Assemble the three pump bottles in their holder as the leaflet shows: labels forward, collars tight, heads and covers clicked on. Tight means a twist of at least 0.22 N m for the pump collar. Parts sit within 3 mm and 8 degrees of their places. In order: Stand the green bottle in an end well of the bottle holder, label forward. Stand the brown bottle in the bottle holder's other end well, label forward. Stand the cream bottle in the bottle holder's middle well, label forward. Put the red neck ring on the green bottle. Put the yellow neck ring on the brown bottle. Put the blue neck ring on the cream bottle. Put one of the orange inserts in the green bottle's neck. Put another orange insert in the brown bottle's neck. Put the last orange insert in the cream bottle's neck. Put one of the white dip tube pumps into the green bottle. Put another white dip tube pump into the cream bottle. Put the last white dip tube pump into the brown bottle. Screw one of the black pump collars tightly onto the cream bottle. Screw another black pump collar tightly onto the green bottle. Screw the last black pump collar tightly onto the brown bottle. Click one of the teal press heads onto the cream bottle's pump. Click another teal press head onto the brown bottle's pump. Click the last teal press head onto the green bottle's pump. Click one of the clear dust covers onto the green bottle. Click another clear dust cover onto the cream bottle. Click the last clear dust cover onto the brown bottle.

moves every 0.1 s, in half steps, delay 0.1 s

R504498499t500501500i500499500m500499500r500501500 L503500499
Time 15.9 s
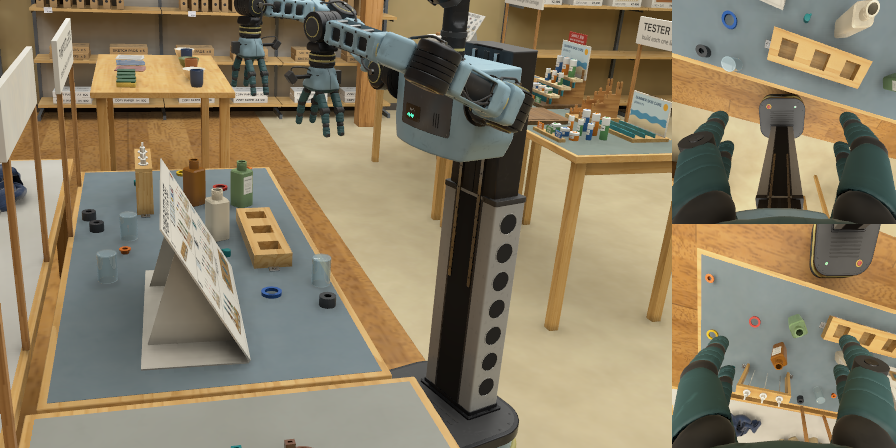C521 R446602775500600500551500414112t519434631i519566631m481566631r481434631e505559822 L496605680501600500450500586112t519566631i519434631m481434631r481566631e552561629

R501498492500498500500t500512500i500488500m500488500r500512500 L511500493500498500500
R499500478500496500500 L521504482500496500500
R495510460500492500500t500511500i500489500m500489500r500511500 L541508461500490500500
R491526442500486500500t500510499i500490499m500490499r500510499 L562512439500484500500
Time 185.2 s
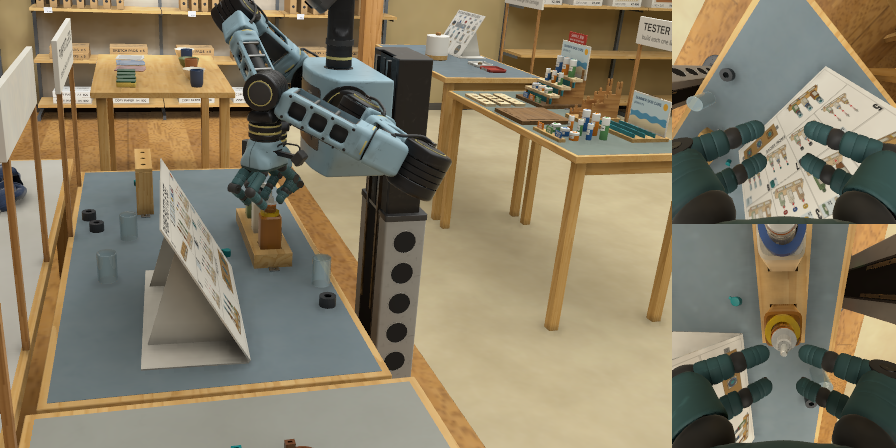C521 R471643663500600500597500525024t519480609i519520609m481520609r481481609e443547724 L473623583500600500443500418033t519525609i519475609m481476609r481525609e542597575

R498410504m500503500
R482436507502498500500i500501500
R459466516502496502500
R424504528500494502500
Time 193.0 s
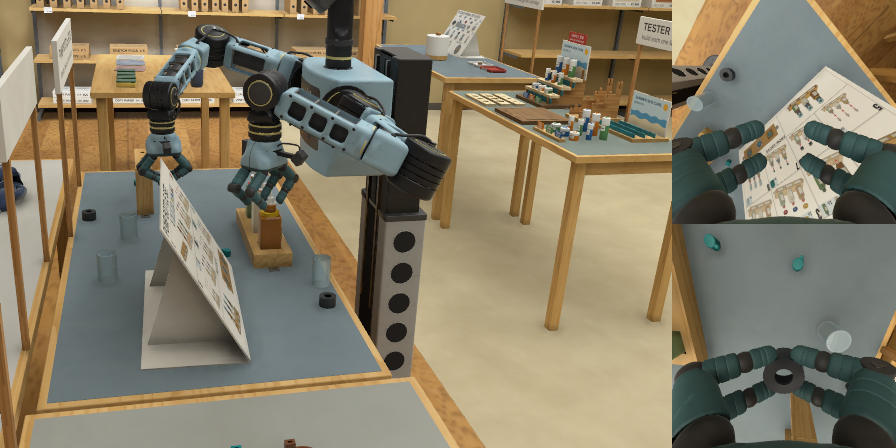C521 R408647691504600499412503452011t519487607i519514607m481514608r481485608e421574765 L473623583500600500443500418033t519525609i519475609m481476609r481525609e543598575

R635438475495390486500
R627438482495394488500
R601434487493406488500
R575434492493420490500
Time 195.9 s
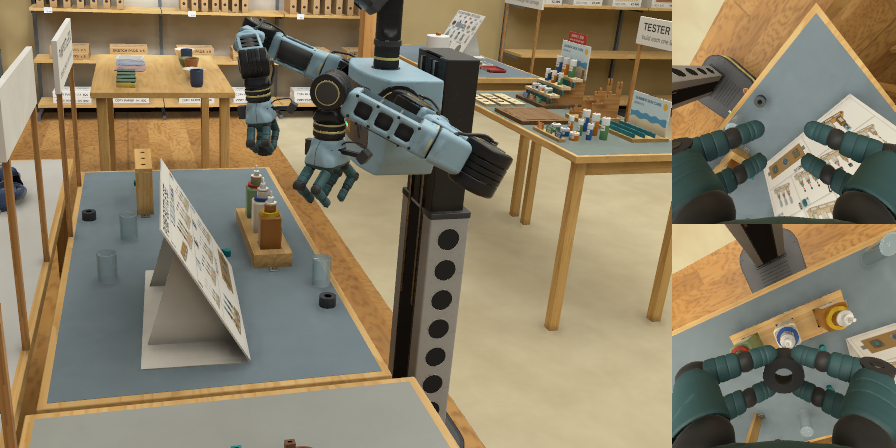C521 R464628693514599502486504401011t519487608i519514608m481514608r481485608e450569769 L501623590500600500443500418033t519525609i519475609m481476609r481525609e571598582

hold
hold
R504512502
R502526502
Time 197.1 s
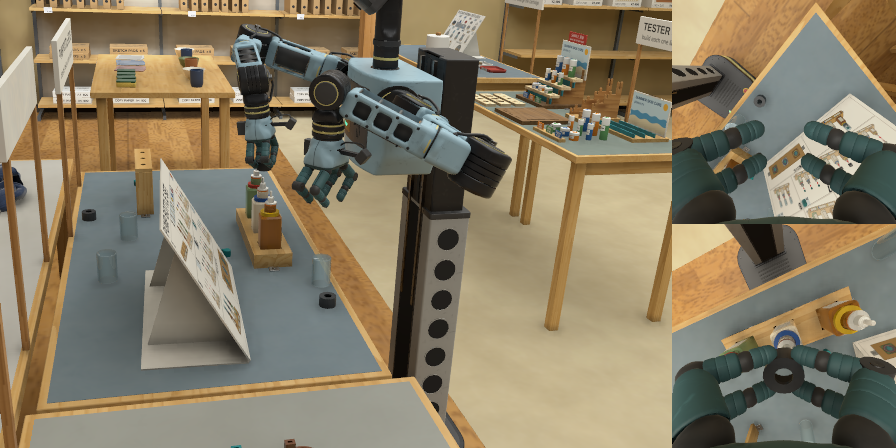C521 R464638693514599502486504401011t519487608i519514608m481514608r481485608e449573768 L501623590500600500443500418033t519525609i519475609m481476609r481525609e571598582

hold
hold
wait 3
R500510502
R500524500500500502500
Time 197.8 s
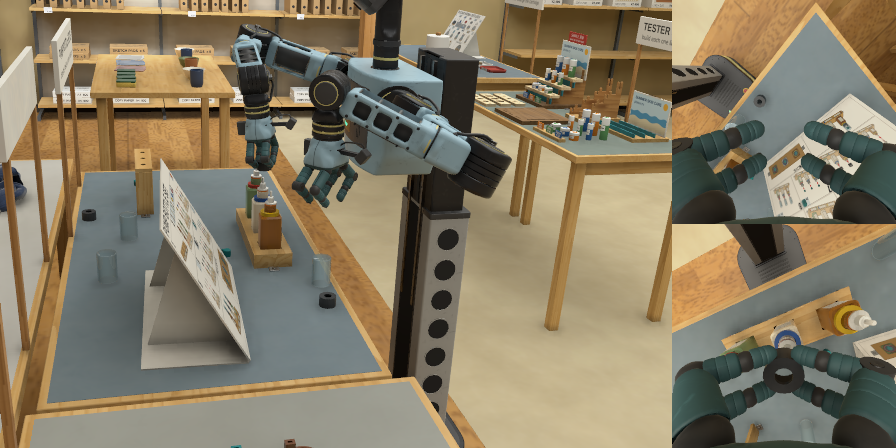C521 R464638693514599502486504401011t519487608i519514608m481514608r481485608e449573768 L501623590500600500443500418033t519525609i519475609m481476609r481525609e571598582

R500544500
R498558498498500504500e495518490
R498554500
R500542502
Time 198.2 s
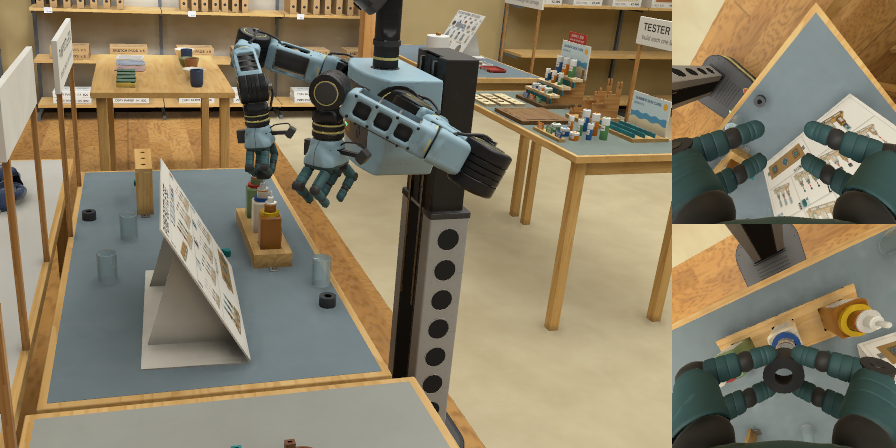C521 R463646693513599502486503401011t519487608i519514608m481514608r481485608e448576766 L501623590500600500443500418033t519525609i519475609m481476609r481525609e571598582

R502526502
R502518502
R502514502
R502512502
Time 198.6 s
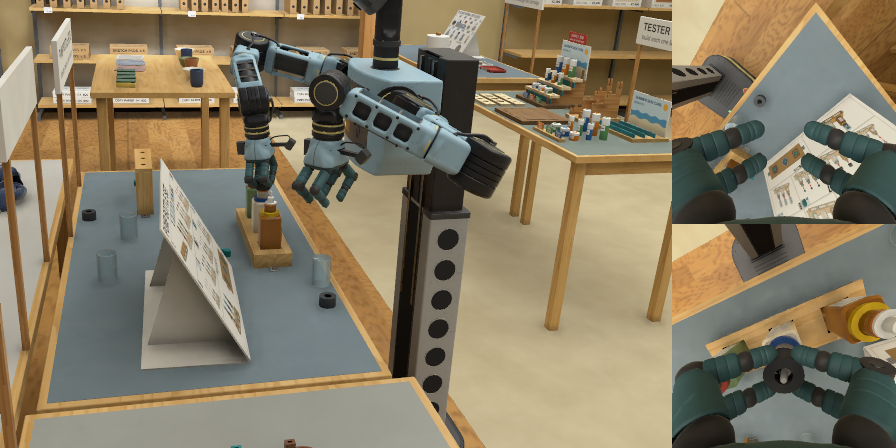C521 R463651693512599501486503401011t519487608i519514608m481514608r481485608e447578766 L501623590500600500443500418033t519525609i519475609m481476609r481525609e571598582

hold
hold
hold
hold
R502504502
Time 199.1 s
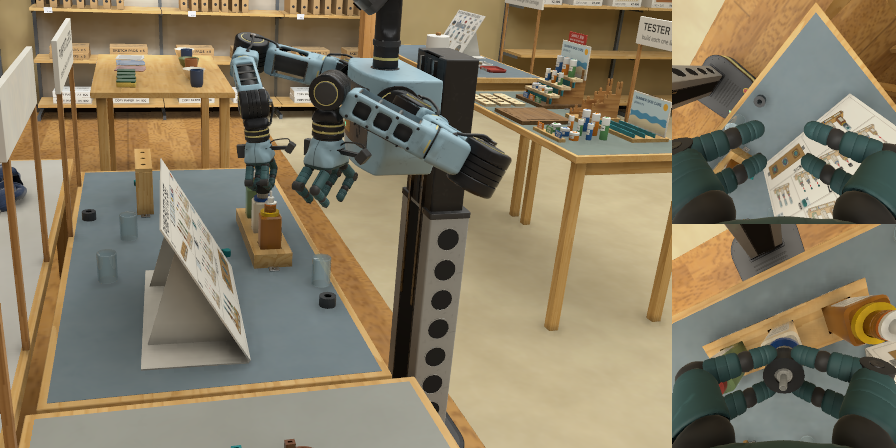C521 R463652693512599501486503401011t519487608i519514608m481514608r481485608e447579766 L501623590500600500443500418033t519525609i519475609m481476609r481525609e571598582

R500506502500508500500
R500506502500548500500
R500504502500594500500t500503499i500494496m500491494r500509494e503492516
R502504502500628500500t500504498i500493495m500491493r500510493
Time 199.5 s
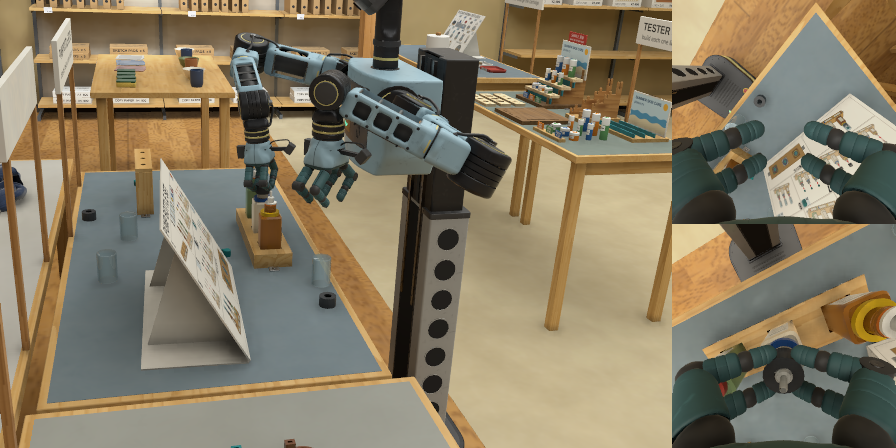C521 R463652693512599499471503404011t519486609i519514608m481514607r481485608e447578767 L501623590500600500443500418033t519525609i519475609m481476609r481525609e571598582

R502504502500642500500i500492495m500490493
R500504502500646500500e507478514
R500504502500646498500
R500504502500646498500
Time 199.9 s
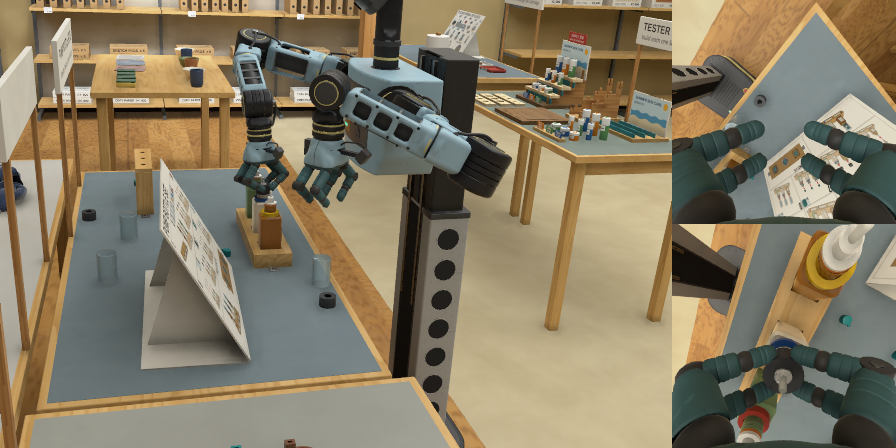C521 R463653692507599491410502456011t519486609i519514608m481514607r481485607e448575770 L501623590500600500443500418033t519525609i519475609m481476609r481525609e571598582

R500504502498646500500e506474496
R500504502500646500500
R502504502498646500500
R500504502500646500500e505474474
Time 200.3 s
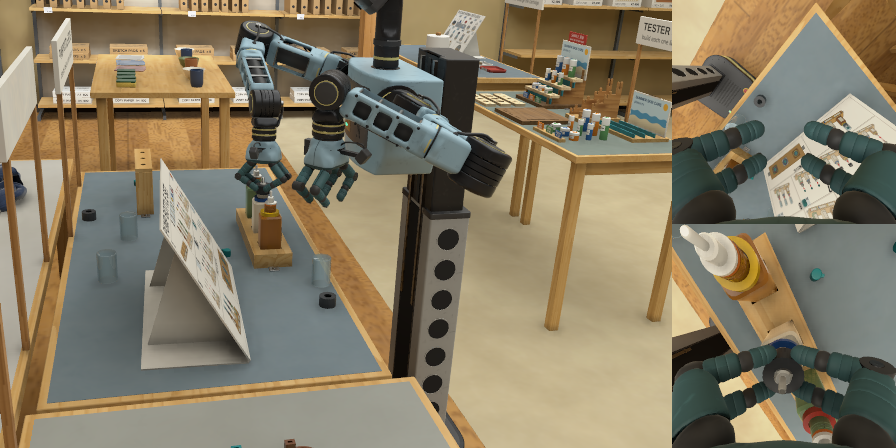C521 R463653692498599489409503541011t519486609i519514608m481514607r481485608e449570768 L501623590500600500443500418033t519525609i519475609m481476609r481525609e571597582

R502504504500646500500
R502504504500646500500
R502504502500646500500
R502504502500644502500e506482458
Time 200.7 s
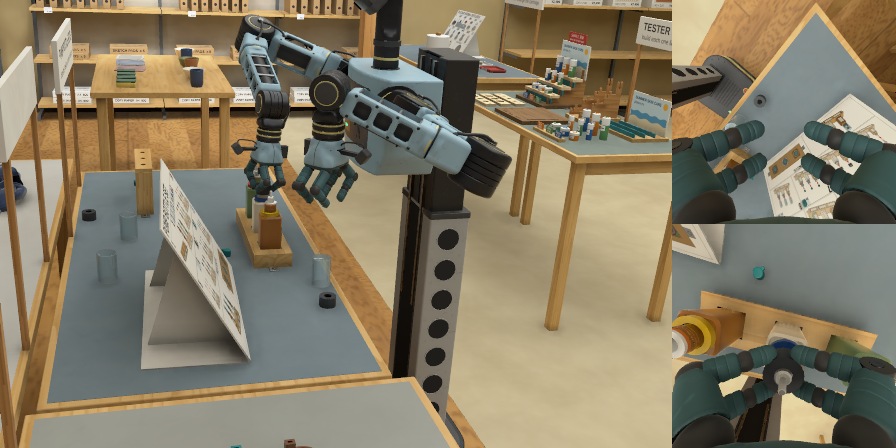C521 R462653693490599494472503596011t519486609i519514608m481514607r481485607e450567763 L501623590500600500443500418033t519525609i519475609m481476609r481525609e571598582

R502504502500644502500
R502504502500646502500
R502504502500646500500
R502504502500646500500e506490470
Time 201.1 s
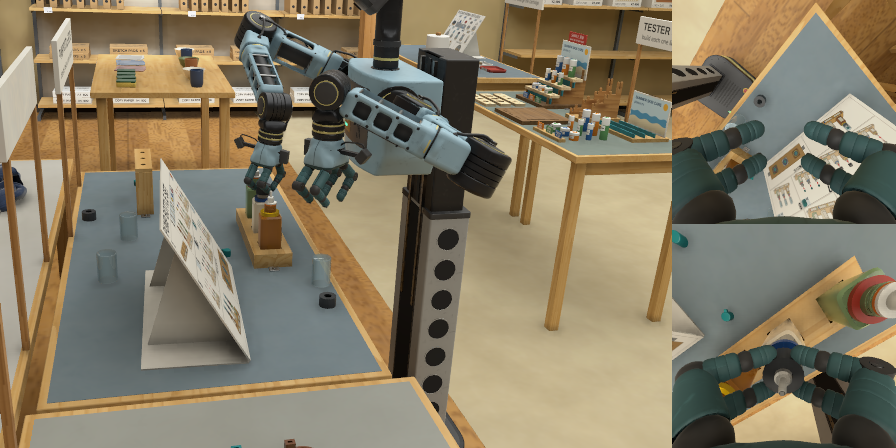C521 R463653693489599504555503583011t519486609i519514608m481514607r481485607e451565757 L501623590500600500443500418033t519525609i519475609m481476609r481525609e571598582

R502504502502646500500
R502504502502646500500
R502504502502646500500
R502504502500646500500
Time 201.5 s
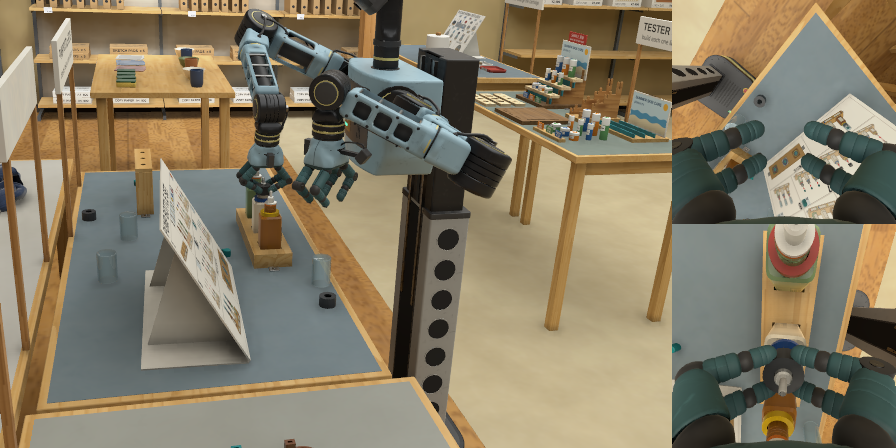C521 R463653693496599511599503512011t519486608i519514608m481514607r481485607e452563754 L501623590500600500443500418033t519525609i519475609m481476609r481525609e571598582

R502504502500646500500e506486496
R500504502500646500500
R502504502502638500500i500494497m500493496r500508495
R500502502502598500500t500501500i500498499m500498499r500503499
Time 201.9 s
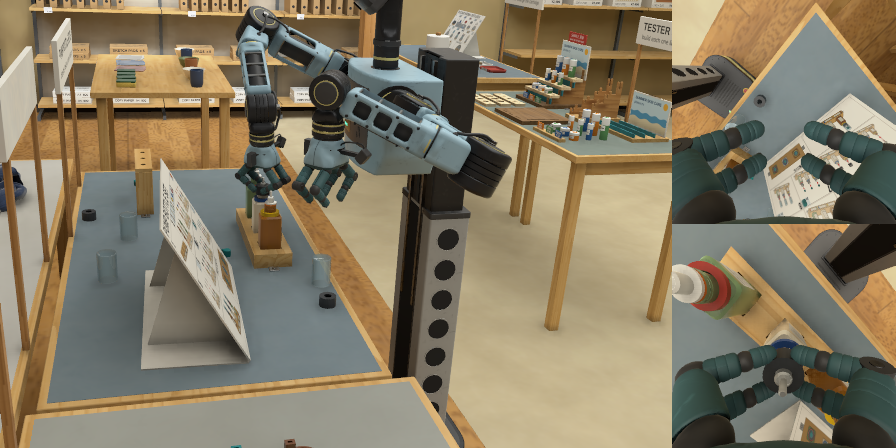C521 R463653693505599510573503432011t519486608i519514608m481514607r481485607e453560754 L501623590500600500443500418033t519525609i519475609m481476609r481525609e571597582

Rt500499500i500501500m500501500r500499500
R500502502500518498500t500497500i500503500m500503500r500497500
Rt500496500i500504500m500504500r500496500
R502502502500502500500
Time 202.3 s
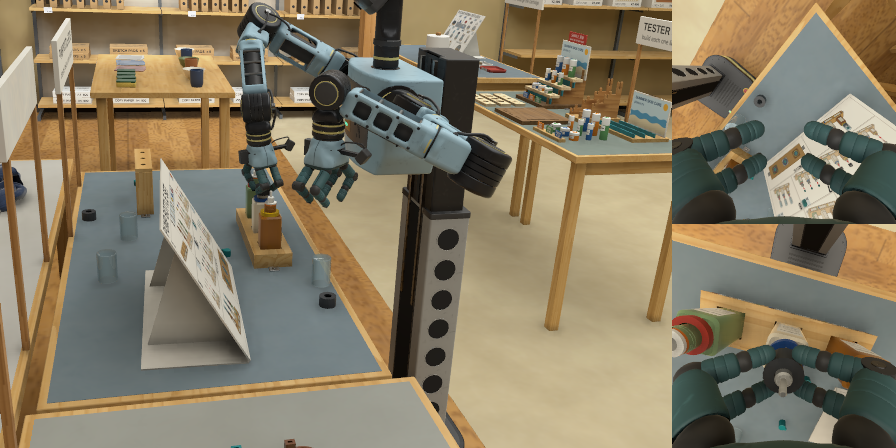C521 R463653693509599508548503412015t519484609i519516608m481516607r481484608e454560754 L501623590500600500443500418033t519525609i519475609m481476609r481525609e571597582

Rt500498500
R502500502m500500499
R502500502498492500500m500499500r500501500
R502500502492452500500
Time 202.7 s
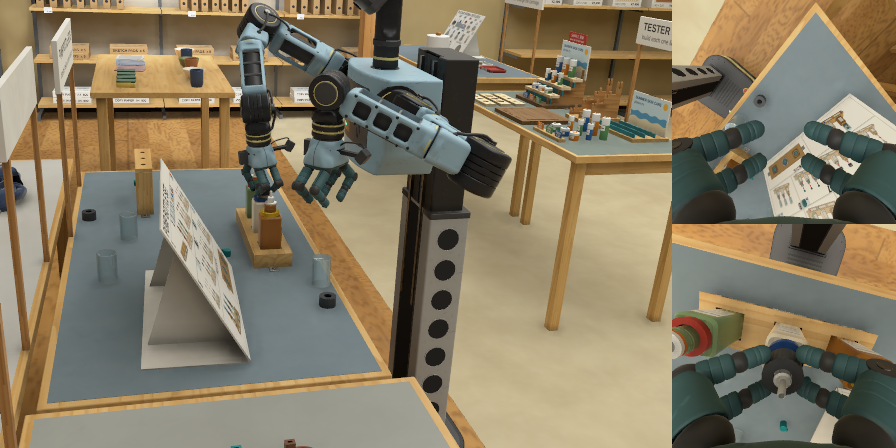C521 R463654693509599508548503412021t519482609i519518608m481518607r481481608e454560754 L501623590500600500443500418033t519525609i519475609m481476609r481525609e571597582

R502498502488406499500
R500498504484372501500
R500498502484360501500
R500500502486356503500
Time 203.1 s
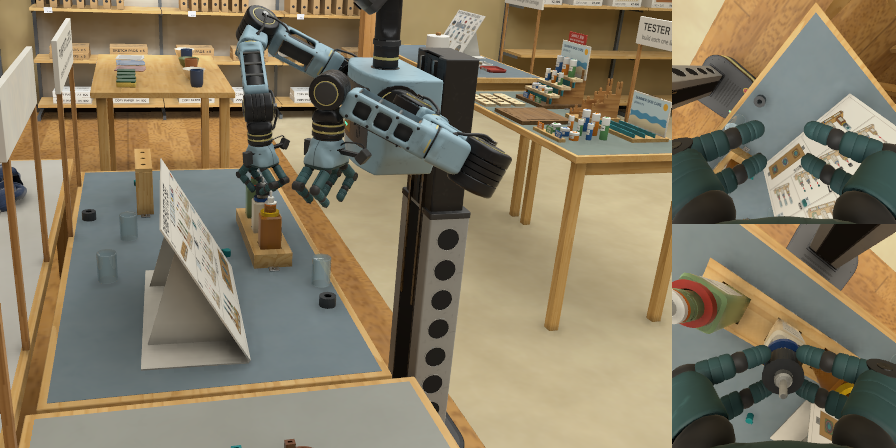C521 R463653693505600505587498450021t519481609i519518608m481518607r481482608e452563758 L501623590500600500443500418033t519525609i519475609m481476609r481525609e571597582

R502500502488356505500t500499500m500501500r500499500
R502500502492356504500m500501501r500499501e493516516
R502498502494356504500i500501500
R502498502496356502500m500501501r500499501
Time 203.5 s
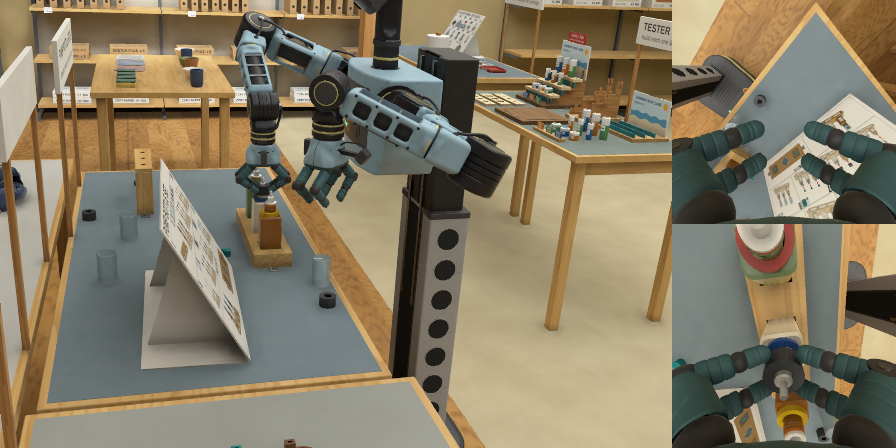C521 R463653693501600501594499534022t519481609i519518608m481518608r481482608e450566761 L501623590500600500443500418033t519525609i519475609m481476609r481525609e571598582

R502498502498354500500i500501501m500501501
R502500502500354500500e494516504
R500500502500356500500
R502500502498356500500
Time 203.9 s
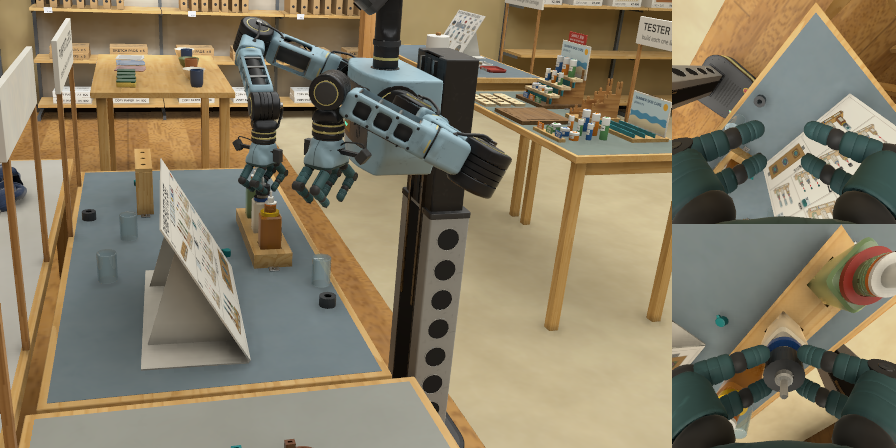C521 R463653693500600500534500594023t519480609i519519609m481519609r481481609e449570762 L501623590500600500443500418033t519525609i519475609m481476609r481525609e571598582

R502500502498356500500
R502500504498354500500
R500500504498354500500e498510504
R500500502500356500500
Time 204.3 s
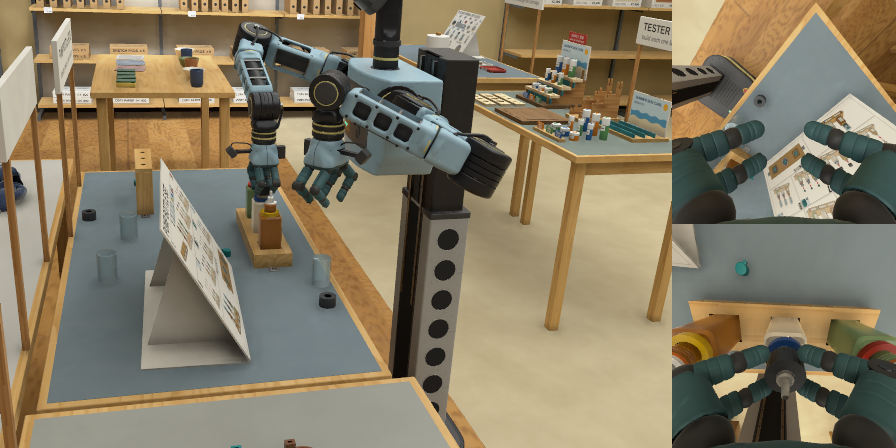C521 R463653693500600500450500587023t519480609i519520609m481519609r481481609e448573764 L501623590500600500443500418033t519525609i519475609m481476609r481525609e571598582

R502498502500356500500
R502498502498356500500
R502500502498354500500
R502500502498354500500e496514506
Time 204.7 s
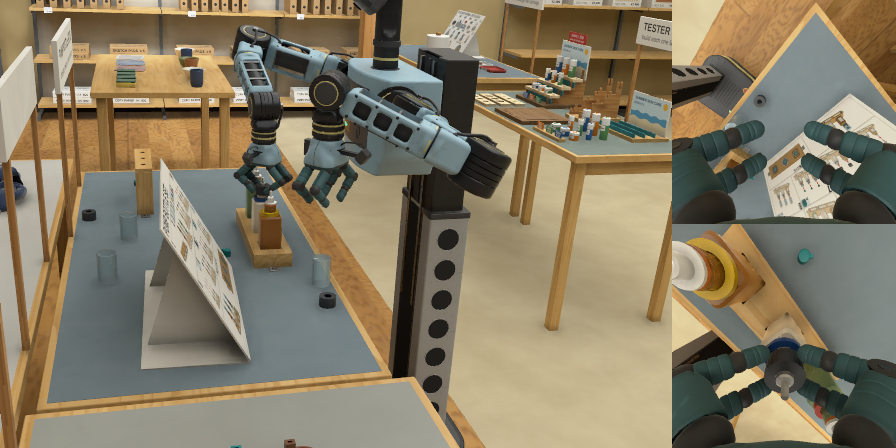C521 R463653693500600500402500518023t519480609i519520609m481519609r481481609e448575764 L501623590500600500443500418033t519525609i519475609m481476609r481525609e571598582

R502500502500354500500
R502500502500356500500
R502500502500356500500e498508502
R500498502498356500500
